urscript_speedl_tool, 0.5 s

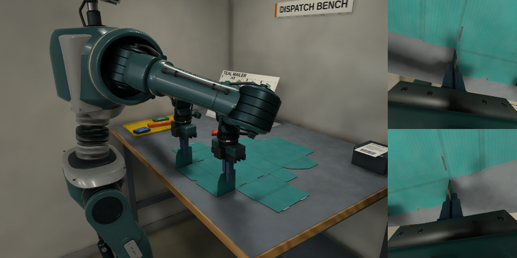R 94 458 832, 0 100 0, 57 0 -82, 2. L -52 458 1035, 0 100 -1, 58 -1 -82, 2. Base. Camera 519, -1 33 94, 100 3 0

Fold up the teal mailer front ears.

speedl(in_tool([-0.015, -0.141, 0.000, 0.00, 0.00, 0.14]), a=5) # right
rq_move(255) # right
speedl(in_tool([0.019, -0.137, 0.000, 0.00, 0.00, 0.14]), a=5) # left
rq_move(255) # left
set_base([0.000, 0.000, 0.000])
